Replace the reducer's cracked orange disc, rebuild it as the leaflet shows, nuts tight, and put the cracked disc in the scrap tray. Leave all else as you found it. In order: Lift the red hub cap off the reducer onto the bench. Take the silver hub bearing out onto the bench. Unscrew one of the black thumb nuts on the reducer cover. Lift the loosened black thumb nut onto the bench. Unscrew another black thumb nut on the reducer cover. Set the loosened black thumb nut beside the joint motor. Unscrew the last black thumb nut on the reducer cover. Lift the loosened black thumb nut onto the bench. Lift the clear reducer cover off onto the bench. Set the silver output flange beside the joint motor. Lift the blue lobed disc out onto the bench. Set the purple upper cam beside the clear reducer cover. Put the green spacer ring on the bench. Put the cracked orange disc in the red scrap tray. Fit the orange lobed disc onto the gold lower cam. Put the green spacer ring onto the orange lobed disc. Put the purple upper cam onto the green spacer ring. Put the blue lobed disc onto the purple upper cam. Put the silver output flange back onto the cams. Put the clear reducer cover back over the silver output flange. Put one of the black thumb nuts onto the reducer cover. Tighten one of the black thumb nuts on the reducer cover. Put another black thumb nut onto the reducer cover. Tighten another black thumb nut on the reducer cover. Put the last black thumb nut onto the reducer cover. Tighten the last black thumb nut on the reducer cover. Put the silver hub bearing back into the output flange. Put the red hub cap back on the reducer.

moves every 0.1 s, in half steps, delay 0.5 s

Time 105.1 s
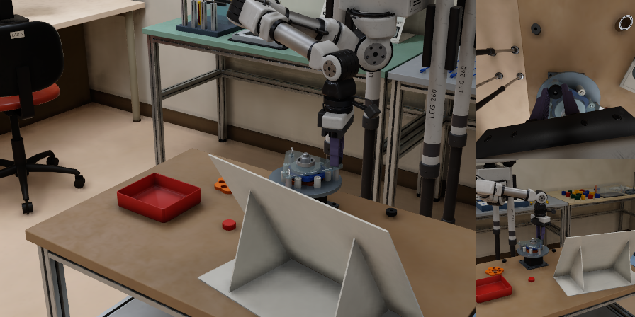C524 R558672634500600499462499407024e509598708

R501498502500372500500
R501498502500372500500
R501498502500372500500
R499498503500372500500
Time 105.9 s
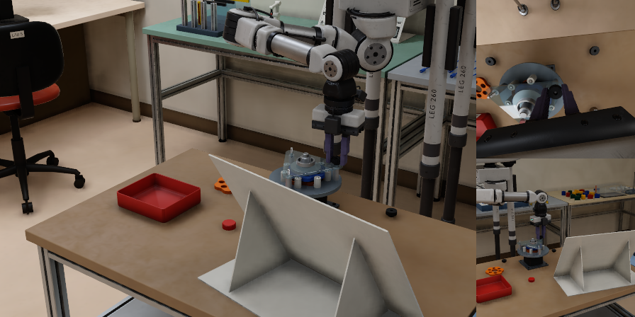C524 R558672634500600499592500461024e505609707

R498496501500374500500
R498496501500372500500
R498496501500372500500
R498496501500372500500
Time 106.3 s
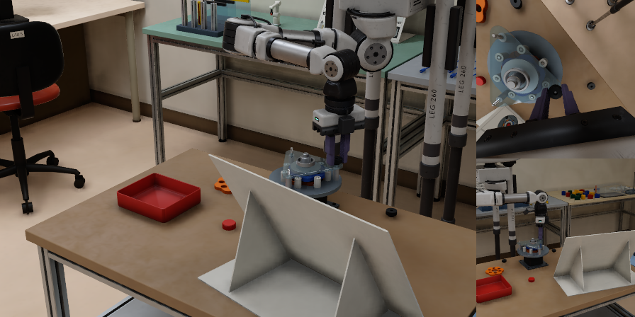C524 R558672634500600499588501548024e505615707

R498496501500372500500
R497496499500372500500
R497496499500372500500
R497496499500374500500
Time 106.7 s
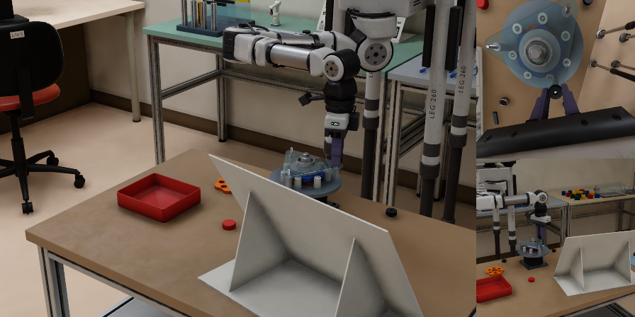C524 R558672634500600499517501599024e504620706

R497496499500374500500
R499494498500372500500e500494500
R499494498500380500500e501478502
R499494498500422500500
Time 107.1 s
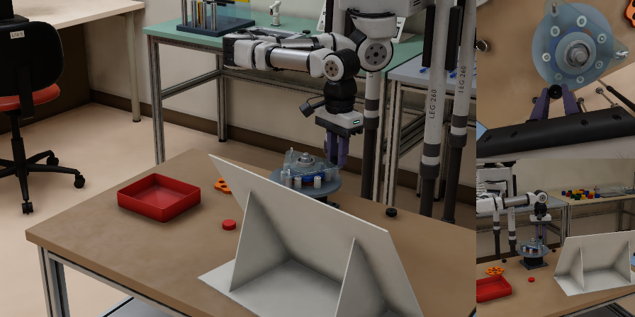C524 R558672635500600499434500575024e504624705

R499494498500468500500
hold
hold
R500500500500500500500
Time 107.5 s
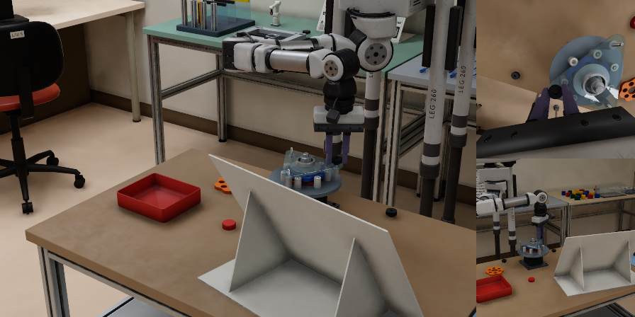C524 R558672635500600499400500495024e504626705

hold
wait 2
R500500500500500500510
R500500500500500500508
hold
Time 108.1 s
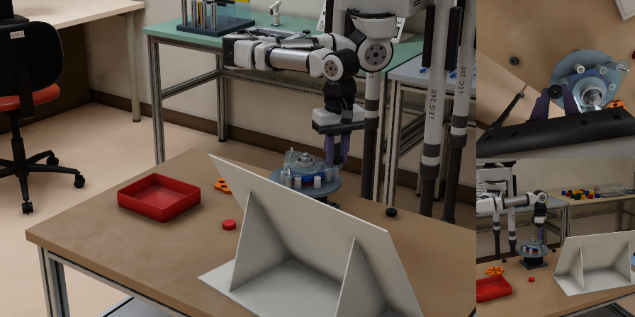C524 R558672635500600499404499471024e504624706

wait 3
R500500500500504500500
R500498500500542500500
R500496500500590500500
R500496500500620500500
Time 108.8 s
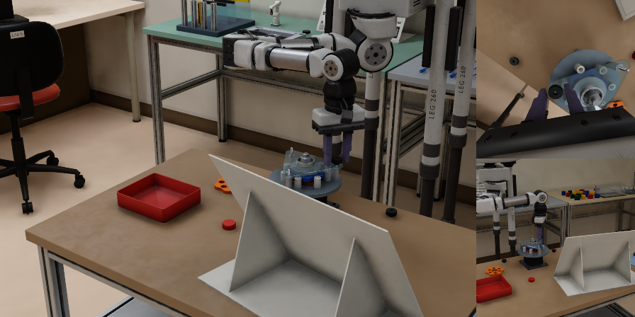C524 R558672635500600499404499471034e504624706

R500498500500626500500
R500500500500628500500
R500502500500628500500
R500500500500628500500
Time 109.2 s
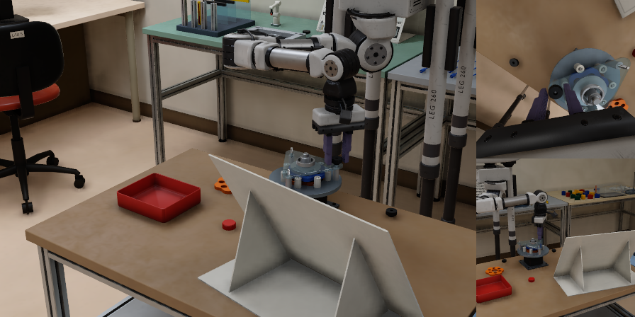C524 R558672635500600499402500481032e504624706

R500500500500628500500e502480503
R500500500500628500500
R500500500500628500500
R498500501500628500500
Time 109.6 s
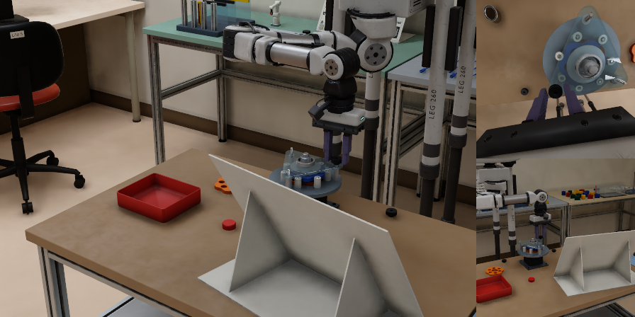C524 R558672635499600500422500562032e504619706

R500500500500626500500
R500502500500626500500
R500500500500628500500
R500500500500628500500e506472505
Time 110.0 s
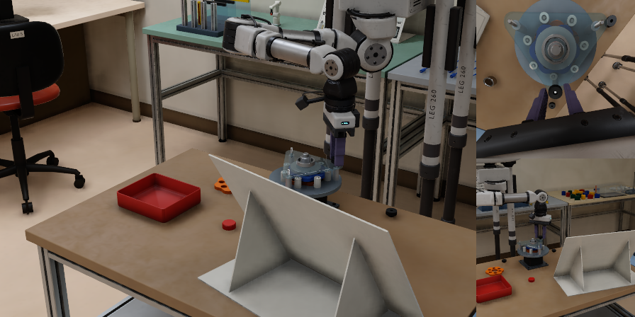C524 R558672635499600500500500600032e505614707

R500500500500628500500
R500500500498628501500e508476502
R500500500500628500500e502500499
R501500502500626500500
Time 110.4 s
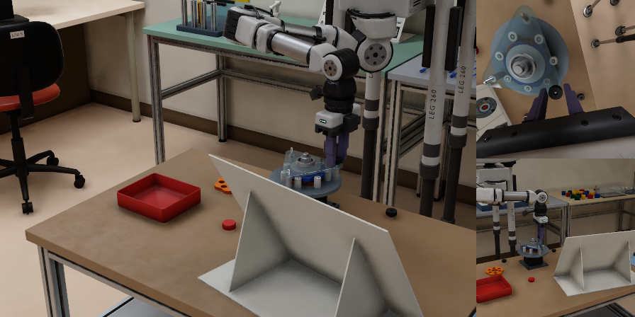C524 R558672635500600500578500563032e506608707

R500502500500626500500e502496499
R500500500501628502500e499504498
R500500500500628500500
R500500500500628500500e499506498
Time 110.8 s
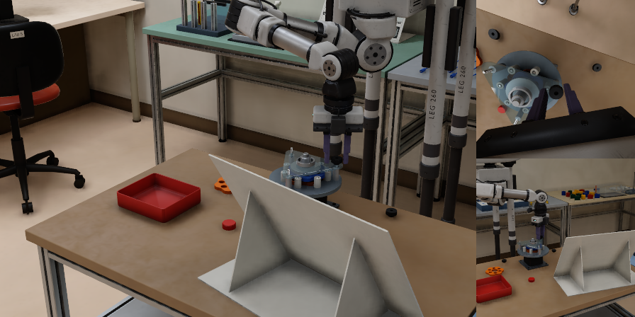C524 R558672634500600499598500478032e508602708

R500500500500624500468e497506499
R500502500500588500500
R499502498500540500500
R500500500
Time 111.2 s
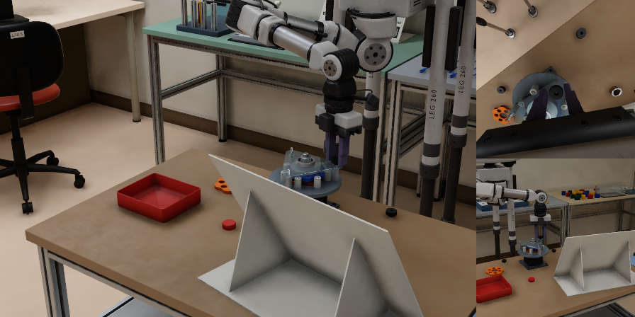C524 R558672635500600499544499410032e507602708

hold
hold
hold
hold
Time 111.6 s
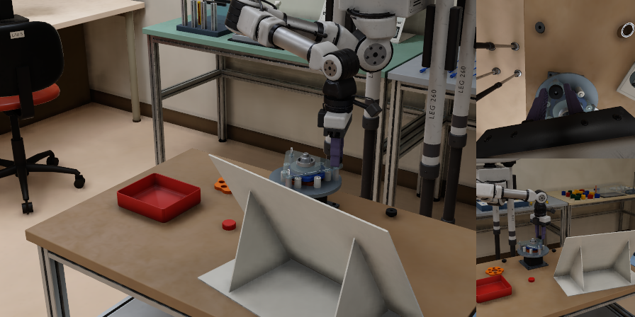C524 R558672635500600499466499406032e507602708

R501498502500450500500
R501498502500400500500
R501498502500374500500
R501498502500372500500e491538497
R501498502500370500500
R501498502500370500500
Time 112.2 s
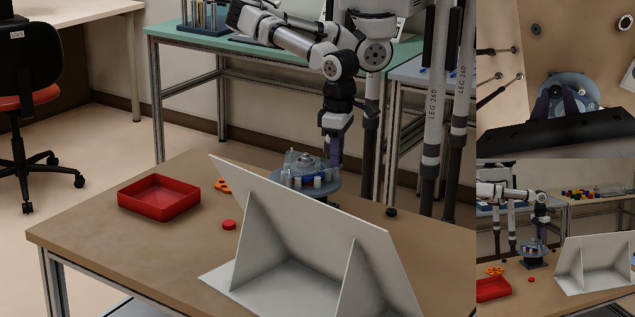C524 R558672634500600499462499407024e508602708

R501498502500370500500
R501498502500372500500
R499496503500372500500
R499496503500370500500
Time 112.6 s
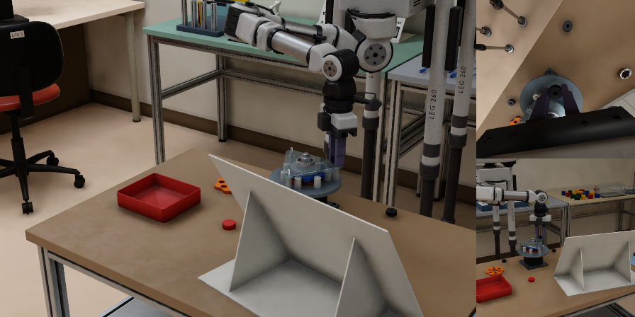C524 R558672634500600499537499407024e506607708

R499496503500370500500
R499496503500370500500e494534499
R499496503500372500500
R499496503500372500500
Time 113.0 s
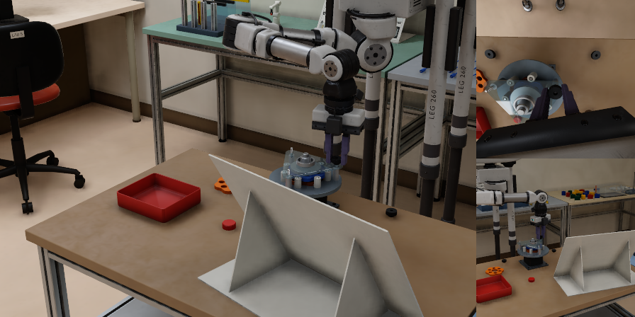C524 R558672634500600499596500471024e505613707

R498496501502370499500
R498496501502370499500
R498496501500372500500
R498494501500372500500
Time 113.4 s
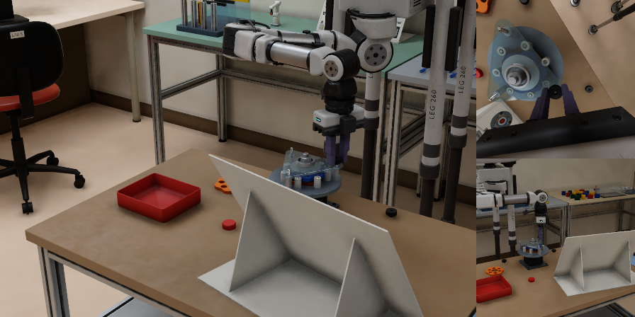C524 R558672634500600499582501557024e504619706

R498494501500372500500
R498494501500372500500e502492499
R498494501500372500500e501482502
R497494499500372500500
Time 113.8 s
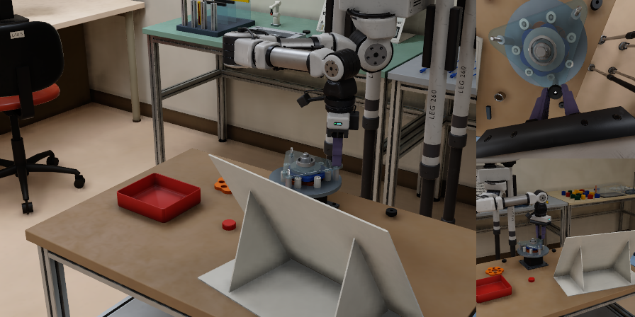C524 R558672634500600499506501600024e504624705

R497494499500372500500
R499494498500382500500
R500494500500422500500
hold
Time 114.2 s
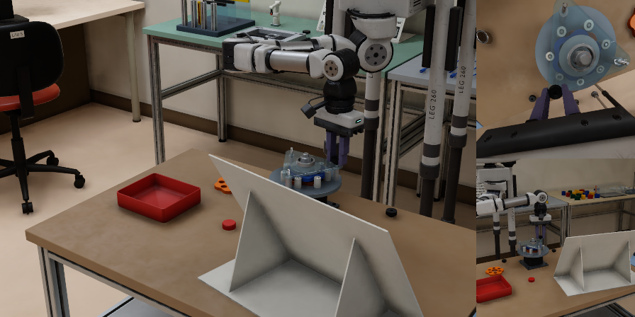C524 R558672635500600499426500567024e504626705

hold
hold
R500500500
hold
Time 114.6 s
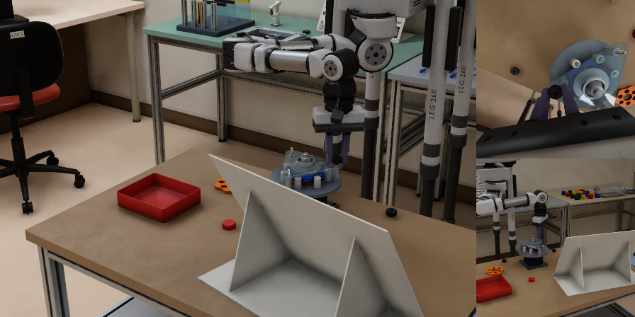C524 R558672635500600500401500486024e504627705

hold
hold
R500500500500500500510
R500500500500500500509
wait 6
R500498500500518500500
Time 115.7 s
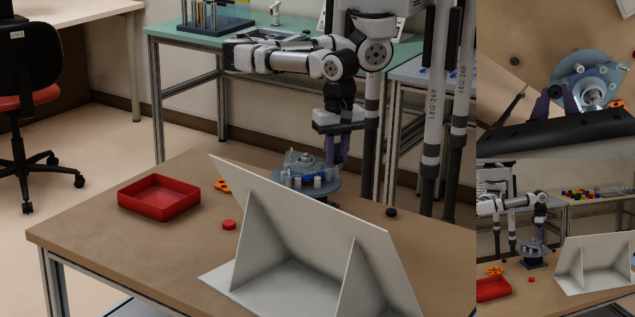C524 R558672635500600500404500472024e504627705

R500496500500564500500
R500496500500606500500
R500498500500624500500
R500498500501626502500
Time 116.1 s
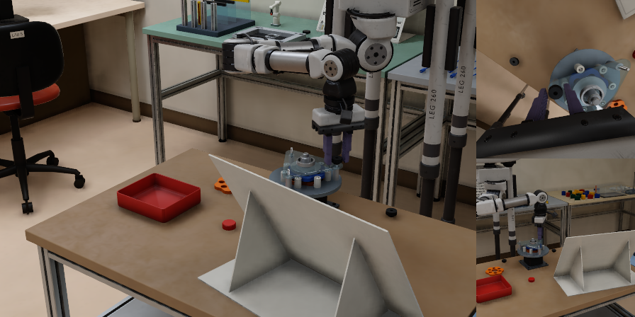C524 R558672635500600500404500472033e504627705

R500500500500628500500e503482501
R500500500500628500500
R498500501500628500500
R500500500500628500500
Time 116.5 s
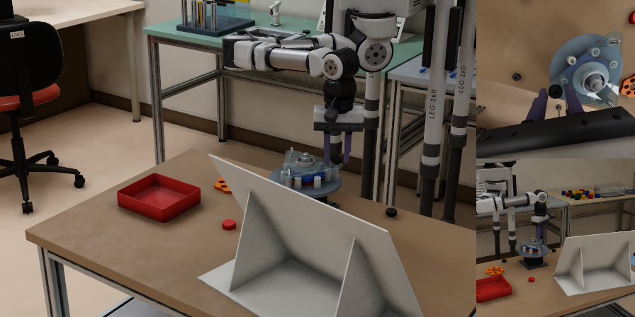C524 R558672635500600500402500522033e504625705

R500500500500628500500
R500500500500628500500e502480503
R498500501500628500500
R500502500500628500500
